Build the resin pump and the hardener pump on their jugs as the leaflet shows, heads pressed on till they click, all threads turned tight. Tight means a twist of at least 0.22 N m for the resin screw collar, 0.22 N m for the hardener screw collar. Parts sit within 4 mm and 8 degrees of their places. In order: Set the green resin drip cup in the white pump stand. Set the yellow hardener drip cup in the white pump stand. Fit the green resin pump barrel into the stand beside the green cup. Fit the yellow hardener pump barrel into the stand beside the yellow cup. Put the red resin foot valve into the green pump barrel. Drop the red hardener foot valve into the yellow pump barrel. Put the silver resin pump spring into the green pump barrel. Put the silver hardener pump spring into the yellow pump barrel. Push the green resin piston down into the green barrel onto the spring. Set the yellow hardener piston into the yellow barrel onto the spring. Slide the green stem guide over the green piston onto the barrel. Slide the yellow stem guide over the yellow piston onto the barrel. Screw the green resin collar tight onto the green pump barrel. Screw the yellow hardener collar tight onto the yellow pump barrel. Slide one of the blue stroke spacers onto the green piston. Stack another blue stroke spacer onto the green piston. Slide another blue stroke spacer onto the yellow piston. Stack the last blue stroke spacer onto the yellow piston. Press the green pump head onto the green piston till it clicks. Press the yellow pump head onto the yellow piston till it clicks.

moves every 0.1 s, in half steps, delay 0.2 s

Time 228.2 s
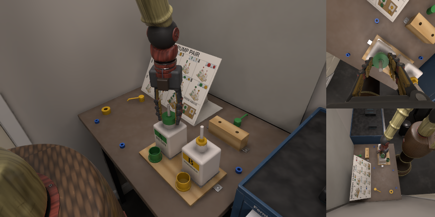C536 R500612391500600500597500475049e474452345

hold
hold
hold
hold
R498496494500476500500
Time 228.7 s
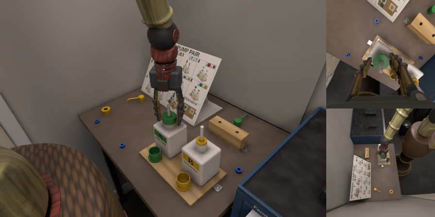C536 R500613391500600500597500475059e474452345

R500498496500432500500
R499498498500398500500
R499498498500384500500
R499496498500382500500
R500496496500382500500
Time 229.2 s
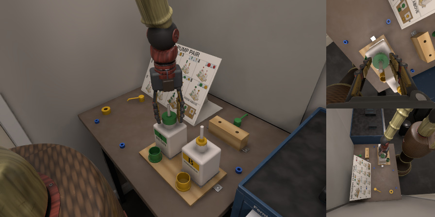C536 R500613391500600500594500533059e474453345

R500496496501382502500
R500496496501382502500
R501496497500384500500
R501496497500384500500
R498498497500382500500
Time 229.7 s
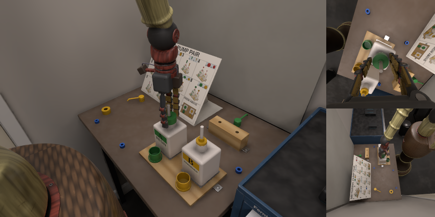C536 R500613391500600500521500598059e474452345

R498498497500382500500
R498496497500382500500
R501496497500384500500
R501496497500382500500
R501498497500382500500
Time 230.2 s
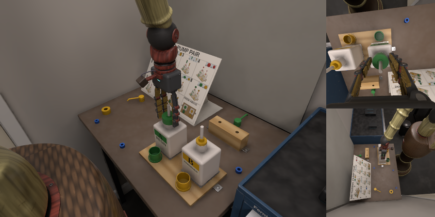C536 R500613391500600500428500569059e474452345

R499496498500382500500
R498496497501384502500
R498496497501384502500
R500496496500382500500
R501496497502382499500
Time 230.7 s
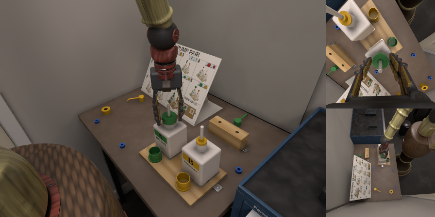C536 R500613391500600500403500475059e474452345

R499496498502382499500
R499498498500384500500
R498498497500382500500
R501498497500382500500
R500496496500382500500
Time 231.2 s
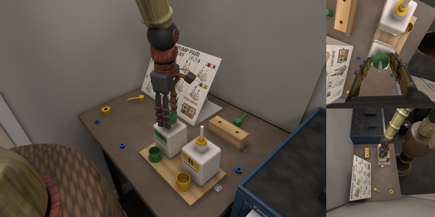C536 R500613391500600500470500404059e474452345

R501496497500384500500
R498496497500384500500
R499496498502408499500
R498496497500450500500
R500496496500484500500
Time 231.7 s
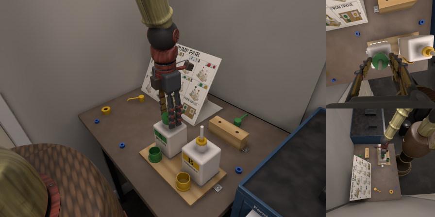C536 R500613391501600500562500421059e474452345

hold
R499496498501502502486
hold
R499496498500500500500
hold
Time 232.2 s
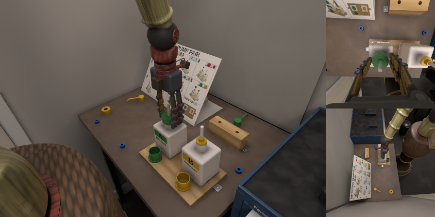C536 R500613391500600500567500426059e474452345

hold
hold
hold
hold
R500498496502524499495
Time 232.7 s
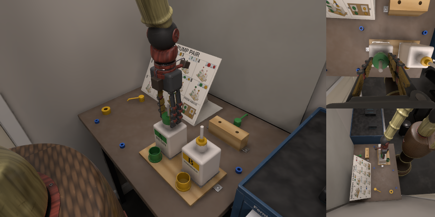C536 R500613391500600500567500426049e474452345

R500498496502568499500
R500498496500604500500
R500498496500616500500
R500498496500616500500
R500498496500618500500
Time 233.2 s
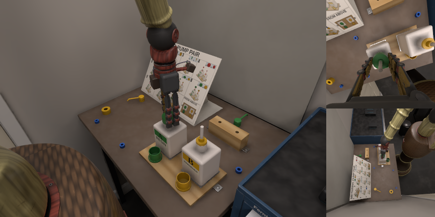C536 R500613391500600500514500401049e474452345

R500498496500618500500
R500498496500618500500
R500498496500618500500
R500498496500618500500
R500498496500618500500
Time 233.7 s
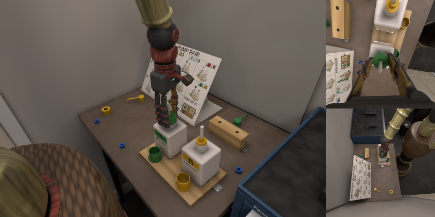C536 R500613391500600500423500436049e474452345

R500498496500618500500
R500498496500618500500
R500498496500616500500
R498498497500616500500
R498498497500618500500
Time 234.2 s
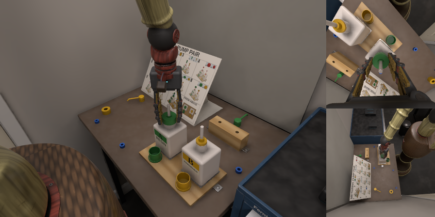C536 R500613391500600500405500532049e474453345

R498498497500618500500
R498498497500618500500
R498498497500618500500
R498498497500618500500
R498498497500618500500
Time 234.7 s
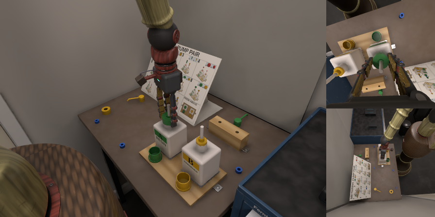C536 R500614391500600500478500597049e474453345

R498498497500618500500
R499498498500618500500
R499498498500616500500
R499498498500616500500
R499498498500618500500
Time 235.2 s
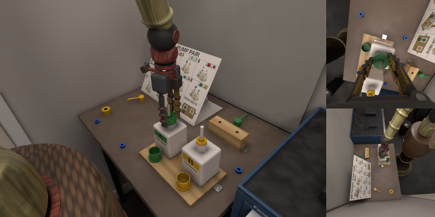C536 R500614391500600500571500570049e474453345

R501498497500618500500
R501498497500618500500
R501498497500594500500
R501498497500550500500
hold
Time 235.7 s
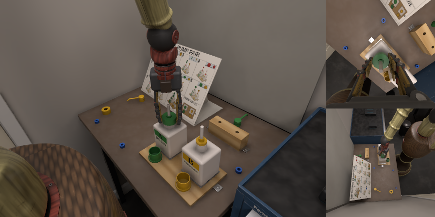C536 R500614391500600500598500481049e474453345

hold
hold
R501498497500500500510
hold
hold
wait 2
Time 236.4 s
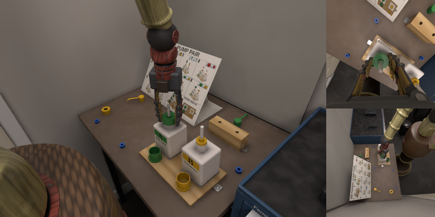C536 R500614391500600500597500474051e474453345

hold
R498494497500476500500
R498496497500432500500
R498496497500396500500
R499498498500384500500
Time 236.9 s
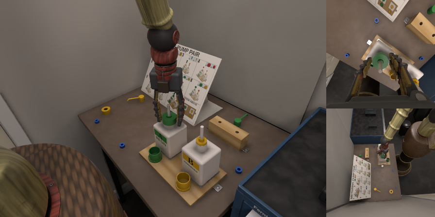C536 R500614391500600500599500485059e474453345

R499496498500382500500
R501496497500382500500
R500496496500382500500
R500496496500384500500
R498496497500384500500
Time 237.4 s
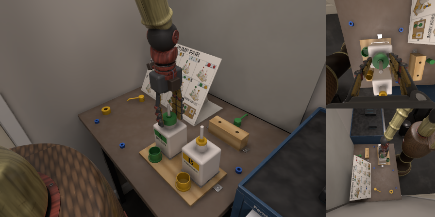C536 R500614391500600500566500575059e474453345

R499496498500382500500
R499496498500382500500
R501496497500382500500
R501498497500384500500
R501498497500384500500
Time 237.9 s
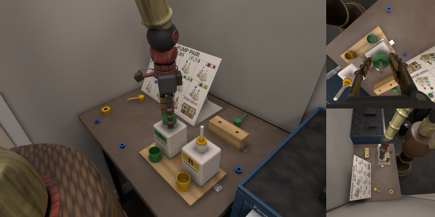C536 R500614391501600500471500596059e474453345

R498496497500382500500
R498496497500382500500
R498496497500382500500
R501496497500382500500
R501496497500382500500
